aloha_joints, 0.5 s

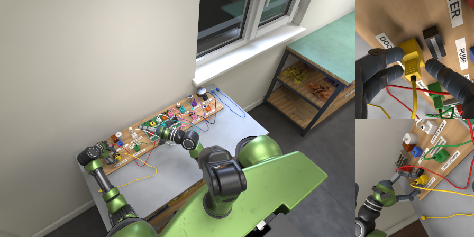R joints -7 -2 136 39 -50 144, 563 -69 1026, 68 37 -63, -45 -47 -76, 126, tips 0 -75 146, 12 74 146, -12 74 146. L joints 3 26 86 37 -79 158, 660 138 855, -6 -34 -94, 87 -48 12, 24, tips 0 21 146, 12 -20 146, -12 -20 147. Torso joints 537. Base. Camera -48 158 1995, 51 -33 -79, -56 -83 -2
[0.052, 0.460, 1.509, 0.654, -1.374, 2.757, 0.19, 0.000, 0.021, 0.146, 0.012, -0.020, 0.146, -0.012, -0.020, 0.147, -0.121, -0.033, 2.371, 0.678, -0.878, 2.517, 1.00, 0.000, -0.075, 0.146, 0.012, 0.074, 0.146, -0.012, 0.074, 0.146, 0.537, 0.000, 0.000, 0.000]

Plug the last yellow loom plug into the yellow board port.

[0.055, 0.465, 1.525, 0.653, -1.392, 2.767, 0.19, 0.000, 0.020, 0.145, 0.012, -0.020, 0.146, -0.012, -0.020, 0.147, -0.121, -0.034, 2.371, 0.678, -0.877, 2.517, 1.00, 0.000, -0.075, 0.145, 0.012, 0.074, 0.146, -0.012, 0.074, 0.146, 0.537, 0.000, 0.000, 0.000]
